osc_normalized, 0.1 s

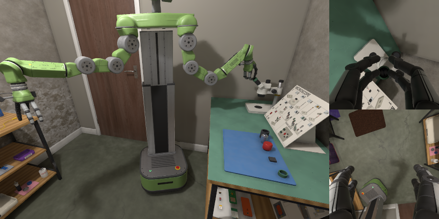R 432 -697 997, 15 2 -99, -58 -81 -10, 126, tips 18 -74 147, 18 74 147, -18 74 147, -18 -74 147. L 44 742 1052, -29 49 -82, -36 74 57, 16, tips 19 16 147, 18 -16 147, -18 -17 147, -18 16 147. Base. Camera 1193 -79 1348, -90 9 -42, 11 99 -3

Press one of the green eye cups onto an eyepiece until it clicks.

[-0.001, -0.005, -0.002, 0.000, 0.000, 0.000, -1.00, 0.000, 0.000, 0.000, 0.000, 0.000, 0.000, 0.000, 0.000, 0.000, 0.000, 0.000, 0.000, -0.003, 0.013, -0.009, 0.000, 0.000, 0.000, 0.74, 0.000, 0.000, 0.000, 0.000, 0.000, 0.000, 0.000, 0.000, 0.000, 0.000, 0.000, 0.000, 0.000, 0.000, 0.000]
